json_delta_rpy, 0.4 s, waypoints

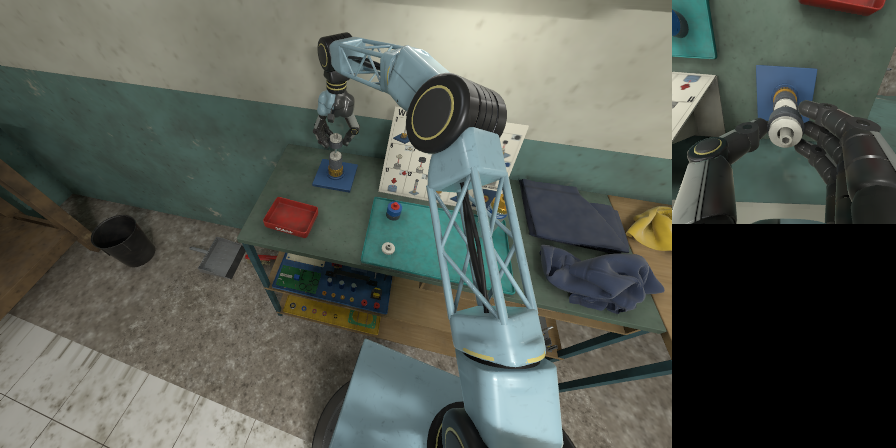R 767 536 181, 0 0 -100, -15 99 0, 46, tips 0 -33 176, 30 27 177, 0 36 178, -30 27 177. Camera 9 232 792, 55 22 -81, 37 -93 0

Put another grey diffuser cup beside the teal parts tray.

{"arm": {"position": {"x": -18.0, "y": -39.0, "z": 32.6}, "grip": 0.20, "thumb": {"thumb_x": 0.0, "thumb_y": 7.0, "thumb_z": -1.0}, "index": {"index_x": 0.0, "index_y": -0.1, "index_z": -0.1}, "middle": {"middle_x": 0.0, "middle_y": -8.9, "middle_z": -1.0}, "ring": {"ring_x": 0.0, "ring_y": -1.0, "ring_z": 0.0}}}
